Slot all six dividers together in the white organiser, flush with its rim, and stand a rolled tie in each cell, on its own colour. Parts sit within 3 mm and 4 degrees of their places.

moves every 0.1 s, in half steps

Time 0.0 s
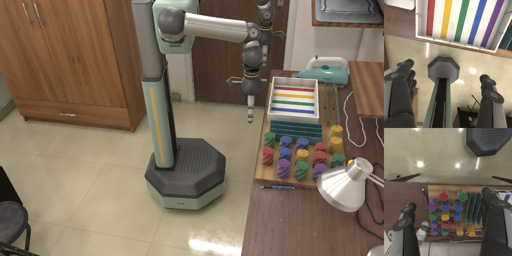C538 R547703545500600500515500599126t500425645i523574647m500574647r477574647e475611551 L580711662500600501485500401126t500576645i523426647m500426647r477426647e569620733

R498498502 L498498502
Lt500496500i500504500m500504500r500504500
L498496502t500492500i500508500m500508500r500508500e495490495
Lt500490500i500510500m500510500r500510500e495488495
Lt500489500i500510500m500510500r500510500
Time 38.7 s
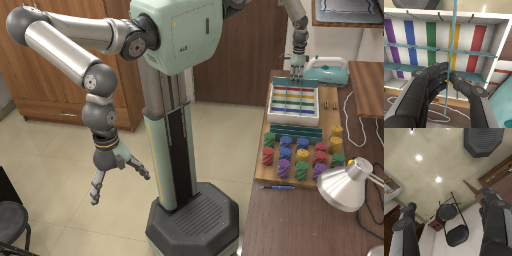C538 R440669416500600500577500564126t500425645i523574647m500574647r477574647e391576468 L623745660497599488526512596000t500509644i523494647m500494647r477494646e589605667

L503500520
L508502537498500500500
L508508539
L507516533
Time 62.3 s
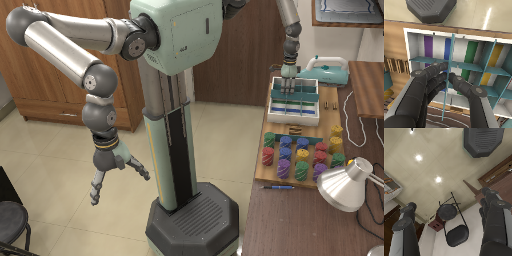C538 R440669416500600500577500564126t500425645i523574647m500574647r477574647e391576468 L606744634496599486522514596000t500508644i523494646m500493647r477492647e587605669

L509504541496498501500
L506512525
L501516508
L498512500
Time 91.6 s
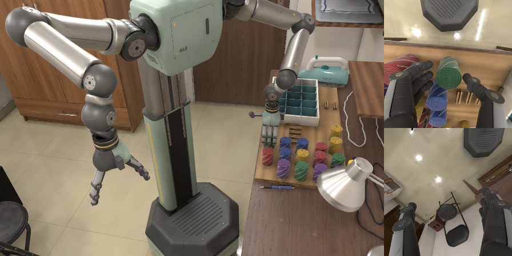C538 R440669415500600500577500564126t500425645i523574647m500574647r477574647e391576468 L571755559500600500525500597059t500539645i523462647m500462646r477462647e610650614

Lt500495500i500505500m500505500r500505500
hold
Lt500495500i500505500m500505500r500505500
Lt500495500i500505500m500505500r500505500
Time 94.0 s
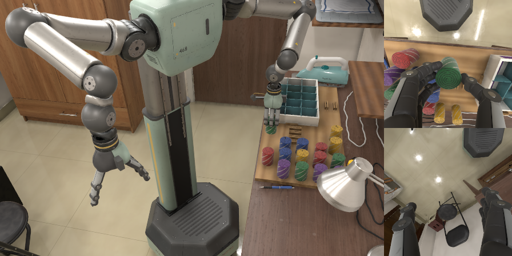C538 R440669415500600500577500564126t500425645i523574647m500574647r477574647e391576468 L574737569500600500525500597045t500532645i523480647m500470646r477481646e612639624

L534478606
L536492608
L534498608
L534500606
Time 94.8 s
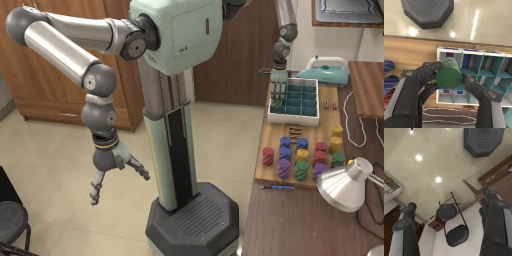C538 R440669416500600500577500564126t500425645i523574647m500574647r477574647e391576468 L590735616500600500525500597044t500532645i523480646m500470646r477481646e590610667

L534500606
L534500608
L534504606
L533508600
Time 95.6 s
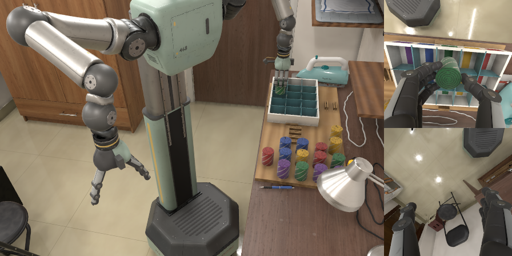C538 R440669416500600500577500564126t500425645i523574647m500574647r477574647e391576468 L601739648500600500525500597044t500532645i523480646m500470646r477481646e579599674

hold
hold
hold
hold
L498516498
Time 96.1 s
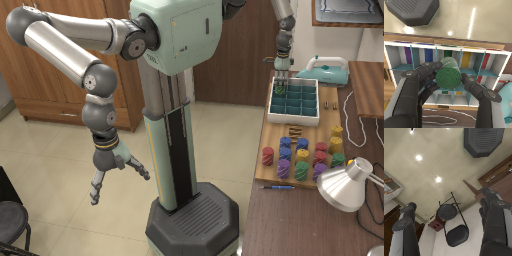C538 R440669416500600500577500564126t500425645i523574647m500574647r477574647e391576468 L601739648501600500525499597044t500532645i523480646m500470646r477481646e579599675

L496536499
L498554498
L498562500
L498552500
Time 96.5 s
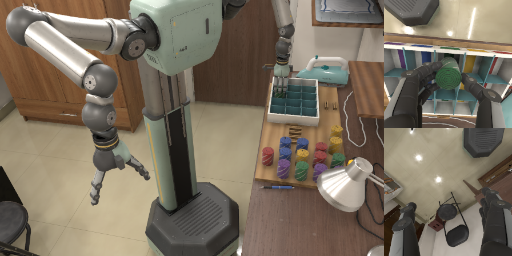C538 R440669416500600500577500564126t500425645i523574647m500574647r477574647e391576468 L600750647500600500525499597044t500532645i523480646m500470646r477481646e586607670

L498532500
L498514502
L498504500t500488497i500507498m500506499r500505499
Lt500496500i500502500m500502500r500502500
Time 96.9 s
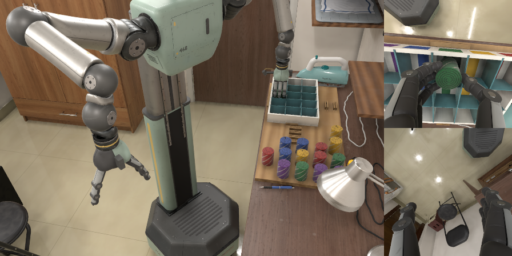C538 R440669416500600500577500564126t500425645i523574647m500574647r477574647e391576468 L600754647501600500525499597044t500533645i523481646m500470646r477481646e589610668

Lt500501500i500499500m500499500r500499500
hold
Li500499500m500499500r500499500
Lt500500499i500498500m500499500r500499500
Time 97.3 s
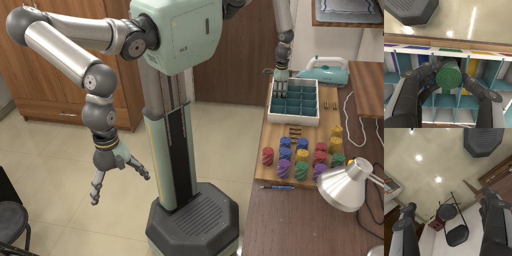C538 R440669416500600500577500564126t500425645i523574647m500574647r477574647e391576468 L600755647501600500525499597048t500535645i523479646m500469646r477480646e589610668

Lt500502500i500496500m500497500r500496500
Lt500507500i500490500m500493500r500489500
Lt500508500i500487500m500493500r500484500
Lt500505500i500488500m500492501
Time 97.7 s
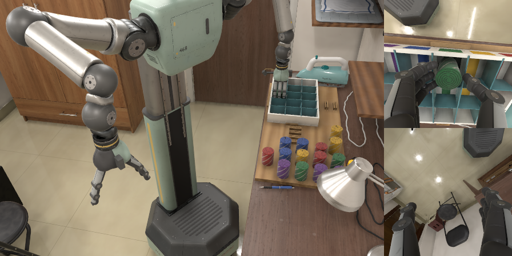C538 R440669416500600500577500564126t500425645i523574647m500574647r477574647e391576468 L600755647501600500525499597059t500540645i523469647m500464646r477469646e589610668

Lt500501500m500493501
Lt500499500m500498500
L498498500i500492500r500496500
L498480500i500491500m500502500
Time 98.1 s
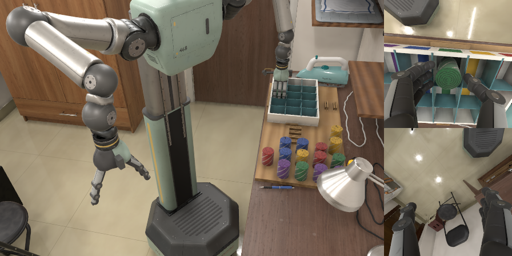C538 R440669416500600500577500564126t500425645i523574647m500574647r477574647e391576468 L600754647500600500525500597062t500540645i523464646m500460646r477463646e589610668

L497462494
L489452467500496500500i500499500
L479452435500494500500m500501500e482488513
L471466411500492500500i500502500
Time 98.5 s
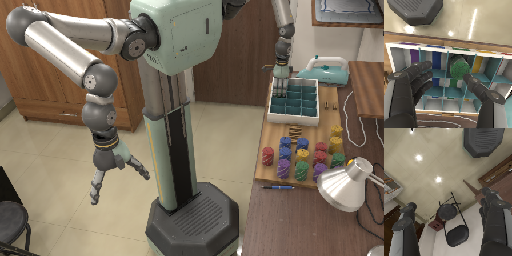C538 R440669416500600500577500564126t500425645i523574647m500574647r477574647e391576468 L597744638501600500522499597061t500540645i523461646m500462647r477462646e584605671

L469482400498492500500
L467496398500492502500
L469500398500490500500
L469500400500490500500
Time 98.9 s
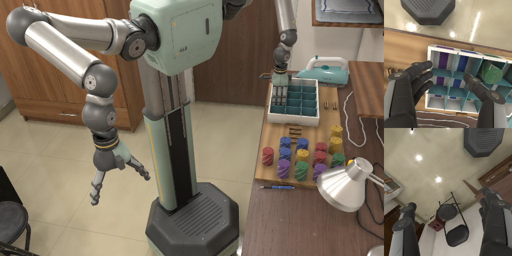C538 R440669415500600500577500564126t500425645i523574647m500574647r477574647e391576468 L591743615501600500515500599061t500540645i523461646m500462646r477462646e591612666

L467498398500490500500
L467500400500492500500
L467500398498492500500
L467500400498490500500
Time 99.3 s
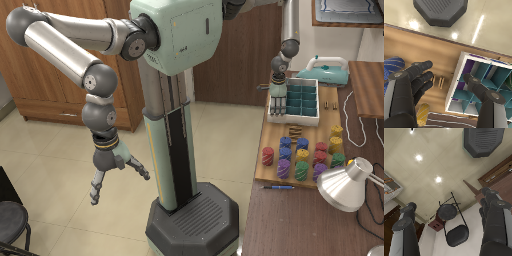C538 R440669416500600500577500564126t500425645i523574647m500574647r477574647e391576468 L584743592500600500509500600061t500540645i523461646m500462646r477462646e602625652

L467498400500490500500e548552399
L469498398500490500500
L469498398500490500500
L465500400500490502500
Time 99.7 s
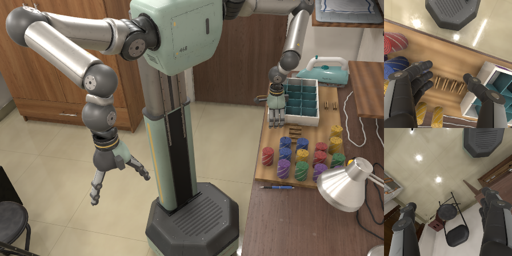C538 R440669415500600500577500564126t500425645i523574647m500574647r477574647e391576468 L577743570500600500502500600061t500540645i523461646m500462646r477462646e611636629

L467500398500492500500
L469500400500492500500
L469500400500490500500
L467504400500490500500e491524384
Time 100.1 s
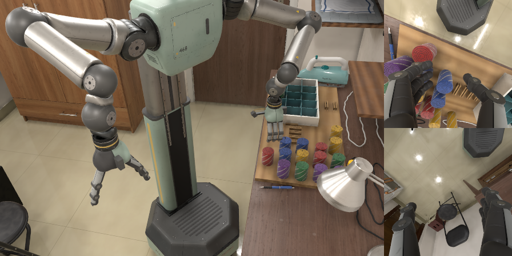C538 R440669415500600500577500564126t500425645i523574647m500574647r477574647e391576468 L570744548500600501495499600061t500540645i523461646m500462646r477462646e613644604

L468510406500492500500e484520393
L476516429498494500500
L487518458498496500500
L495512485
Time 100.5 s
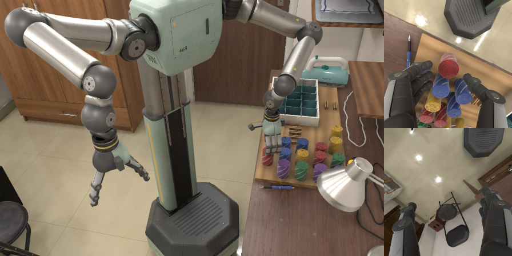C538 R440669415500600500577500564126t500425645i523574647m500574647r477574647e391576468 L566747534500600501491499600061t500540645i523461646m500462646r477462646e609648587

hold
L501500504
hold
hold
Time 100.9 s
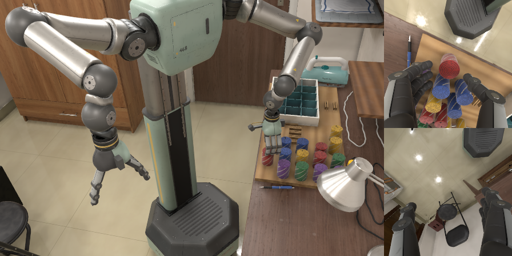C538 R440669415500600500577500564126t500425645i523574647m500574647r477574647e391576468 L566747534500600500491500600061t500540645i523461646m500462646r477462646e609649586

L499514504
L495528505
L495532505
L501528504
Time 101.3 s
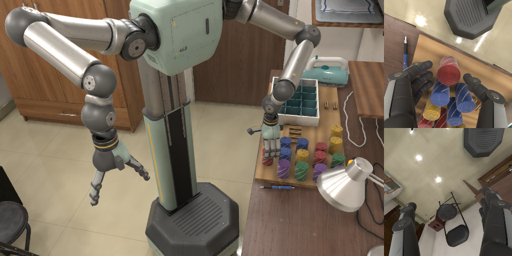C538 R440669415500600500577500564126t500425645i523574647m500574647r477574647e391576468 L565753534500600500491500600061t500540645i523461646m500462646r477462646e608651586

L501520504
L500508502
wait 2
Lt500498500i500502500m500502500r500502500
Lt500495500i500505500m500505500r500505500
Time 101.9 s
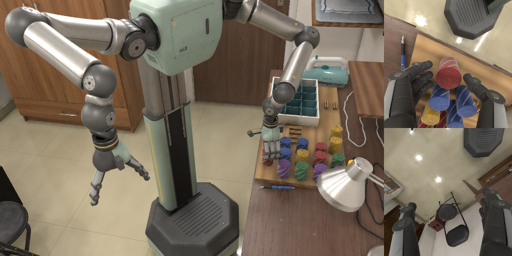C538 R440669415500600500577500564126t500425645i523574647m500574647r477574647e391576468 L565755534500600500491500600060t500540645i523462646m500462646r477462646e607653587

hold
Lt500495500i500505500m500505500r500505500
Lt500495500i500505500m500505500r500504500
Lt500495500m500505500r500504500
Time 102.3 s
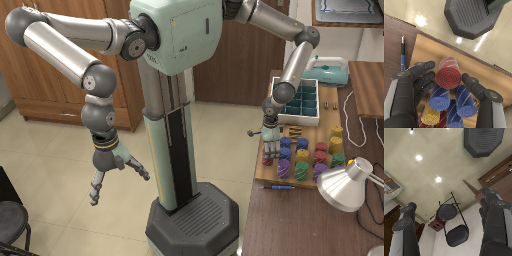C538 R440669415500600500577500564126t500425645i523574647m500574647r477574647e391576468 L565755534500600500491500600050t500535645i523467646m500467647r477467646e607653587

Lt500495500i500504500m500505500r500504500
Lt500501500i500504500m500501500r500504500
Lt500501500i500504500r500504500
Li500504500r500504500
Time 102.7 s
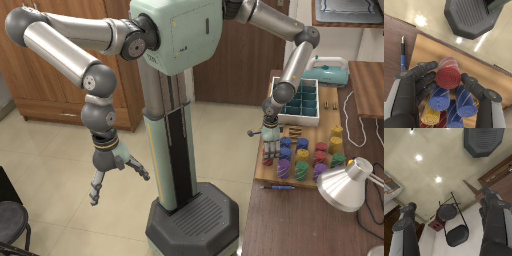C538 R440669415500600500577500564126t500425645i523574647m500574647r477574647e391576468 L565755534500600500491500600048t500534645i523472646m500469647r477472646e607653587

Li500504500r500504500
Li500504500r500504500
Li500504500r500504500
Li500504500r500504500
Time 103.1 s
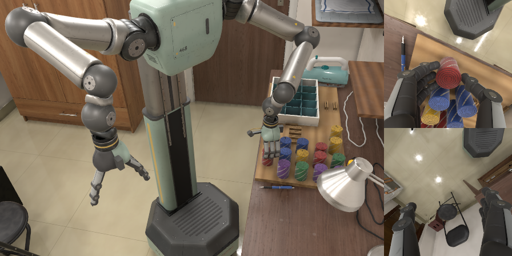C538 R440669415500600500577500564126t500425645i523574647m500574647r477574647e391576468 L565755534500600500491500600048t500535645i523476646m500469647r477476646e607653587

Li500504500r500504500
Li500504500r500504500
Li500504500r500504500
Li500499500r500504500
Lt500496500i500501500m500502500r500501500
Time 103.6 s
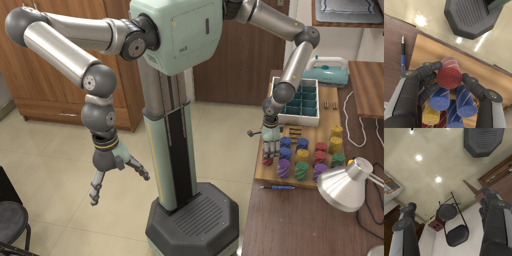C538 R440669415500600500577500564126t500425645i523574647m500574647r477574647e391576468 L565755534500600500491500600048t500535645i523480646m500469647r477480646e607653587

Lt500489498i500503499m500505499r500502499
Lt500483496i500507498m500508498r500505498
Lt500483495i500508497m500508498r500507497
L500496502t500484496i500509497m500510498r500509497
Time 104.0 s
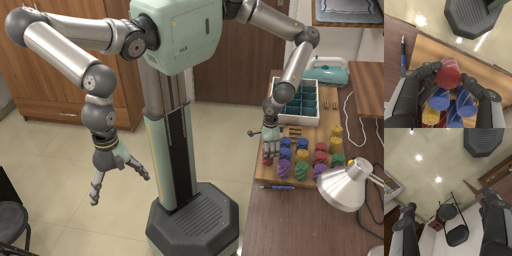C538 R440669415500600500577500564126t500425645i523574647m500574647r477574647e391576468 L565755534500600500491500600044t500532644i523480646m500470646r477480646e607653587

L500478502
L501456504i500509498
L504426510e519450493
L509410519e529418493
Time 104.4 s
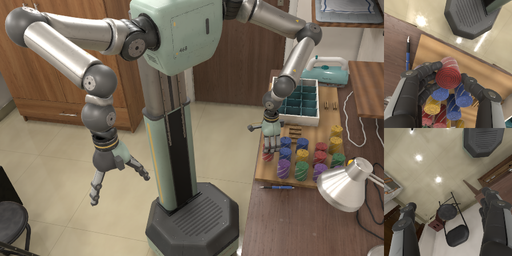C538 R440669415500600500577500564126t500425645i523574647m500574647r477574647e391576468 L565746535500600500491500600044t500532644i523480646m500470646r477481646e610647587

L526420546e531416527
L543444576502500500500e529438576
L552472593e517464605
L557486598e508474620
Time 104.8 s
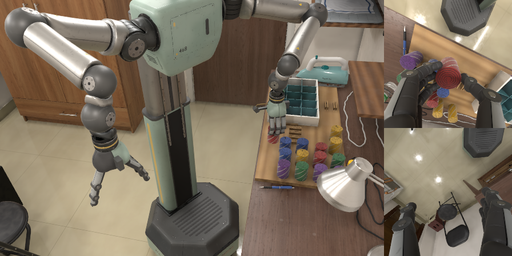C538 R440669415500600500577500564126t500425645i523574647m500574647r477574647e391576468 L573733548500600500491500600044t500532644i523480646m500470646r477481646e616633601

L557496598e498476624
L554500596e488474622
L554498594e475476622
L556498596
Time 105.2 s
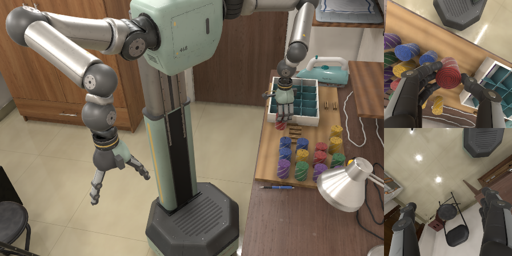C538 R440669416500600500577500564126t500425645i523574647m500574647r477574647e391576468 L586732569500600500491500600044t500532644i523480646m500470646r477481646e613628629

L557500598
L554500596
L554500596
L554498594
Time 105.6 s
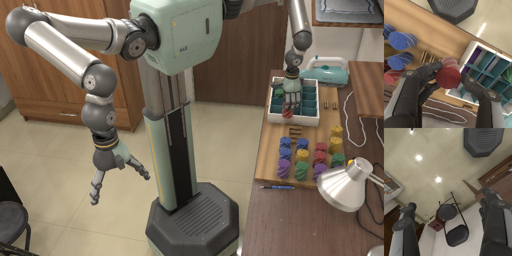C538 R440669416500600500577500564126t500425645i523574647m500574647r477574647e391576468 L598733590500600500491500600044t500532644i523480646m500470646r477481646e603621652

L556498596
L554498596
L554498596
L554498596500500498500e455484546
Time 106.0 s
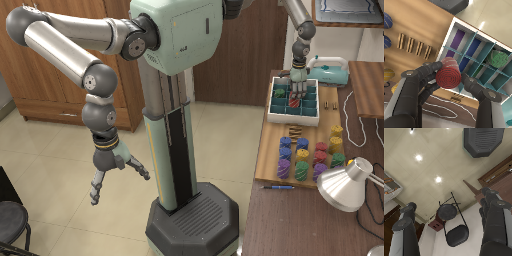C538 R440669416500600500577500564126t500425645i523574647m500574647r477574647e391576468 L610733611500600500491500600044t500532644i523480646m500470646r477481646e592615666

L554500594
L554500596
L552498595
L554498596
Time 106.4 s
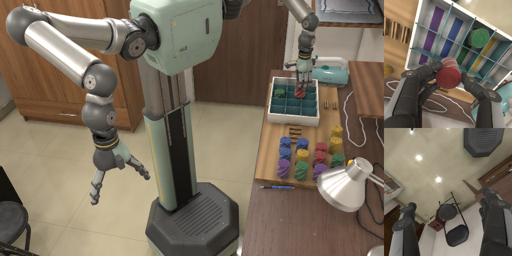C538 R440669416500600500577500564126t500425645i523574647m500574647r477574647e391576468 L623733631500600500491500600044t500532644i523480646m500470646r477481646e584611672

L554498594e489498508
L554498594e493502505
L552500595
L552502597
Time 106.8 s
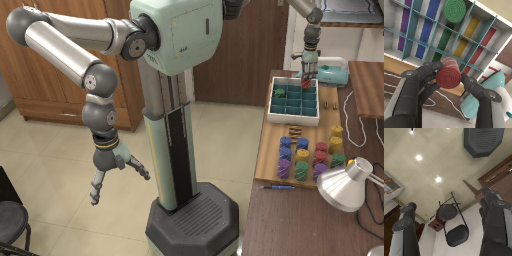C538 R440669416500600500577500564126t500425645i523574647m500574647r477574647e391576468 L635733652500600500491500600044t500532644i523480646m500470646r477481646e583611673

L554508594
L550516585
L534524561
L520528535
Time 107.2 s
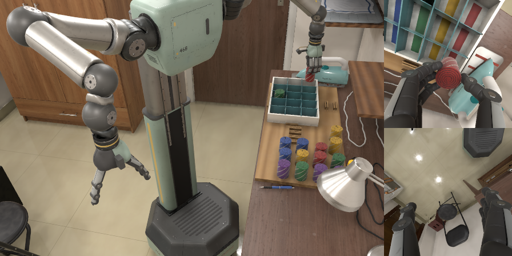C538 R440668416500600500577500564126t500425645i523574647m500574647r477574647e391576468 L645737670500600500491500600044t500532644i523480646m500470646r477481646e589614669

L507518515
L499504504
hold
hold
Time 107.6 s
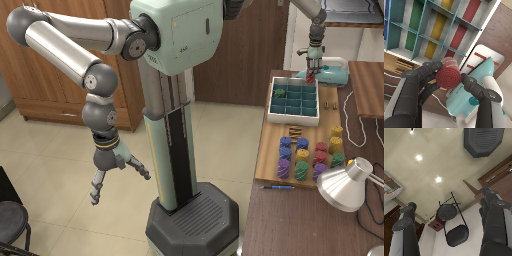C538 R440669416500600500577500564126t500425645i523574647m500574647r477574647e391576468 L647739672500600500491500600044t500532644i523480646m500470646r477481646e590615667

hold
hold
hold
hold
